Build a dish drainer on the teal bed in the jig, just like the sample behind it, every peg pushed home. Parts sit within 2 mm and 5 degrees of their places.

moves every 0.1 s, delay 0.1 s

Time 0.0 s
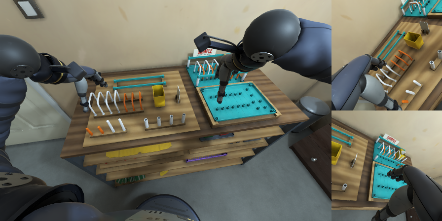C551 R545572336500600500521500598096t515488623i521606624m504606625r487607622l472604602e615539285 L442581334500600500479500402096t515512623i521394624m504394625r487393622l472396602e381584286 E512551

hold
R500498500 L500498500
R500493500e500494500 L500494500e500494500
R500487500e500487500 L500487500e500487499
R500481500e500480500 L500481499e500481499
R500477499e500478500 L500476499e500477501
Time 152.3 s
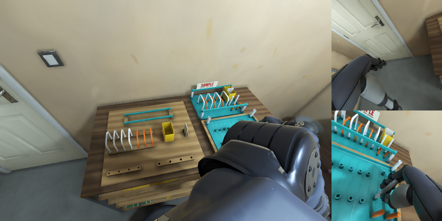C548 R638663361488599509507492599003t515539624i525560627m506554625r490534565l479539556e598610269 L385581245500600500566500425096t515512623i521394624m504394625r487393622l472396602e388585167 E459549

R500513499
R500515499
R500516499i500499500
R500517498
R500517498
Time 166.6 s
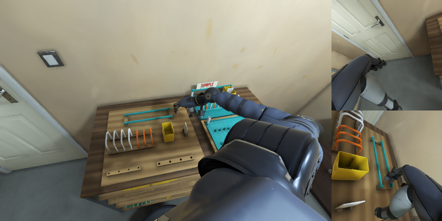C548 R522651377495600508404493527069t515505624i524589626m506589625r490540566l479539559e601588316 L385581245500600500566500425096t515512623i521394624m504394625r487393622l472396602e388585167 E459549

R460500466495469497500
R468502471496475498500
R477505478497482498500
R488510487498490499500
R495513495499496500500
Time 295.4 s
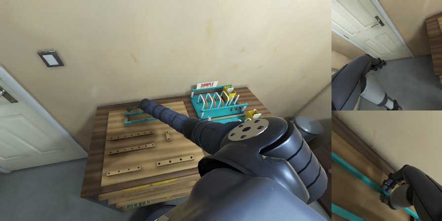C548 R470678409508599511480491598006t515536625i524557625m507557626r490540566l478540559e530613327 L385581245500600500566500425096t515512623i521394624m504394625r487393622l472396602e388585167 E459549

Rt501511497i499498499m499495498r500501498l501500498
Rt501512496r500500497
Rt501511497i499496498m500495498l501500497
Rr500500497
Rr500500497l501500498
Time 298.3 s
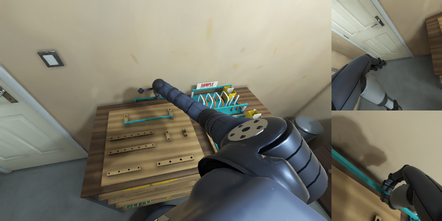C548 R495652425508599511480491598004t515537624i524556625m506556626r490537562l479540554e552604336 L385581245500600500566500425096t515512623i521394624m504394625r487393622l472396602e388585166 E459549

R564489523
R564495517
R563498512
R562500506
R561500501
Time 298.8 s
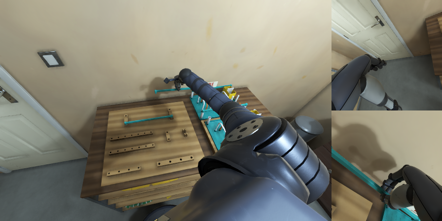C548 R526648434508599511480491598004t515537624i524556625m506556626r490537562l479540554e568599336 L385581245500600500566500425096t515512623i521394624m504394625r487393622l472396602e388585167 E459549

R561500495
R560499489e543480485
R559500483
R558500478
R553500473e537487471
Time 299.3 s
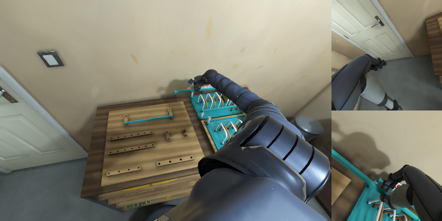C548 R558648431508599511480491598004t515537624i524556625m506556626r490537562l479540554e589589328 L385581245500600500566500425096t515512623i521394624m504394625r487393622l472396602e388585167 E459549

R550499471e529501464
R551501464e523515456
R554501457e523513449
R556502450499501500500
R554501447
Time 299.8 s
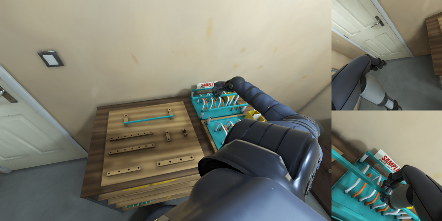C548 R586648413508599511480490598004t515537624i524556625m506556626r490537562l479540554e605589308 L385581245500600500566500425096t515512623i521394624m504394625r487393622l472396602e388585166 E459549

R545504452
R534507461
R520511475
R509515488
R502513497
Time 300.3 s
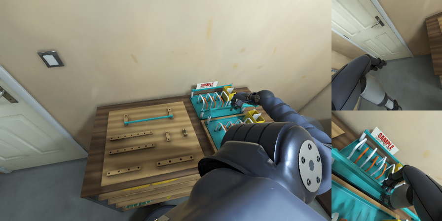C548 R607650392507599511481490598004t515537624i524556625m506556626r490537562l479540554e612590286 L385581245500600500566500425096t515512623i521394624m504394625r487393622l472396602e388585167 E459549

hold
hold
hold
hold
R499501498500499498500
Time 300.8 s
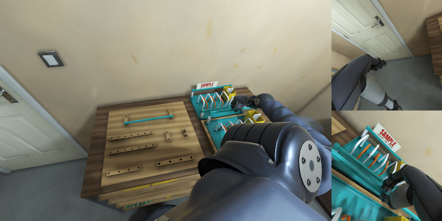C548 R607653391508599511481491598004t515537624i524556625m506556626r490537562l479540554e612591285 L385581245500600500566500425096t515512623i521394624m504394625r487393622l472396602e388585167 E459549

R499502497500498496500
R499502497500498497500
R500501498500499498500
R500503498
R500505499
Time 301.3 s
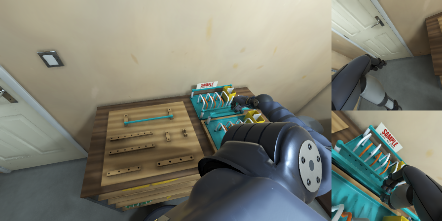C548 R607654390512599511478492597004t515537624i524556625m506556626r490537562l479540554e612591284 L385581245500600500566500425096t515512623i521394624m504394625r487393622l472396602e388585167 E459549

R500506500
R500505500
R500505500
R500504500
hold
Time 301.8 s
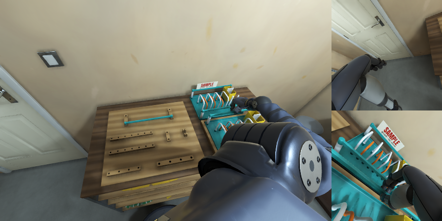C548 R607657390512599511478492597004t515537624i524556625m506556626r490537562l479540554e611592285 L385581245500600500566500425096t515512623i521394624m504394625r487393622l472396602e388585167 E459549

hold
hold
R500502500
R500504500
R500505500
R500504500
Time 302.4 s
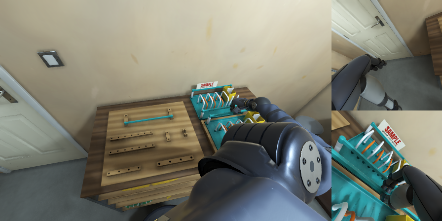C548 R607658390512599511478492597004t515537624i524556625m506556626r490537562l479540554e611592285 L385581245500600500566500425096t515512623i521394624m504394625r487393622l472396602e388585167 E459549

hold
hold
R500502500t500505499i500498499m500498499
Rt500499500i500499500m500499500
Rt500498500i500502500m500502500
Rt500497500i500503500m500503500
